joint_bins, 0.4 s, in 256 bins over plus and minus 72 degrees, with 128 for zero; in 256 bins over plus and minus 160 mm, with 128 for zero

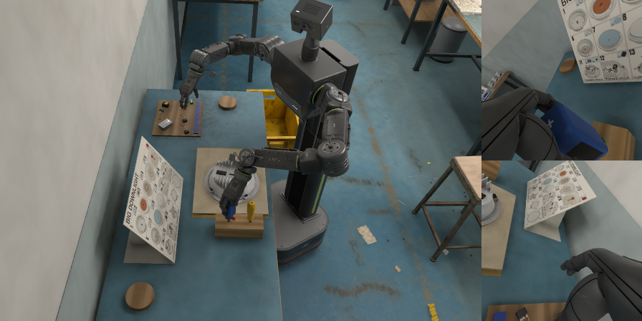R joints -13 64 14 126 67 -67 2, 419 -331 189, 0 0 -100, 91 42 0, 81, tips 13 -10 103, 20 89 104, 5 89 105, -8 34 55, -18 33 50. L joints 102 52 -120 111 49 -67 95, 545 253 180, 0 1 -100, -93 -37 0, 58, tips 13 -4 104, 20 -74 105, 5 -75 105, -8 -34 55, -18 -33 50. Torso joints 788. Base. Camera 1035 1028 1410, -38 -56 -74, -86 51 5

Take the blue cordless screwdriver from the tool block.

128 128 128 128 128 128 128 255 128 128 128 128 128 128 128 128 128 128 128 128 128 128 128 128 128 128 128 128 128 128 117 128 117 128 128 139 128 128 138 128 128 128 128 128 128 128 128 128 128 128
